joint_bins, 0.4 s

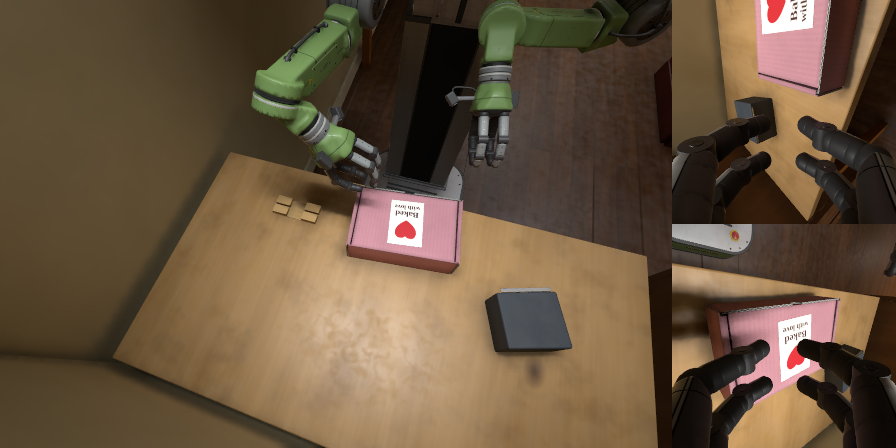R joints 10 -33 85 47 87 -131 -51, 439 -104 968, -3 62 -78, -12 78 62, 23, tips 19 -19 147, 18 19 146, -18 19 147, -18 -19 147. L joints -60 -58 37 123 -14 -105 98, 333 125 977, 73 19 -66, -66 -7 -75, 22, tips 18 19 147, 18 -19 147, -18 -19 147, -18 19 146. Torso joints 787. Base. Camera 821 -8 1561, -39 -19 -90, -31 95 -6

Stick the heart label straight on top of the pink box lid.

done
